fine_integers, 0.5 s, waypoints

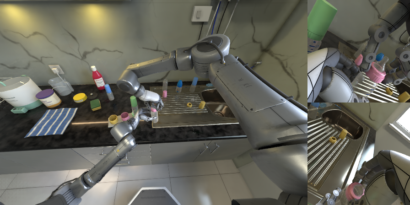R 550 -13 1012, 0 -7 -100, -2 -100 7, 30, tips 15 27 134, 26 73 135, 7 72 135, -11 47 60. L 550 -14 955, 19 -93 -31, -98 -20 0, 33, tips 15 -26 134, 25 -74 135, 7 -77 135, -11 -75 131. Camera 137 0 1467, 71 -2 -70, -3 -100 0
54994,-1292,101161,30761,-344,65,2950,1466,2670,13396,2632,7261,13507,697,7219,13487,-1074,4712,6024,55019,-1447,95495,16120,-13080,11644,3339,1456,-2590,13356,2520,-7436,13537,706,-7663,13455,-1109,-7481,13132

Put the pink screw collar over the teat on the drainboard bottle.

55054,-1124,100872,25861,-16468,470,1569,1766,6871,11596,2293,5185,12803,532,5187,12603,-1073,4653,6033,55004,-1394,95600,16044,-13008,11728,1903,1463,-6625,11747,2274,-4934,12619,648,-6700,13221,-1060,-6824,12918
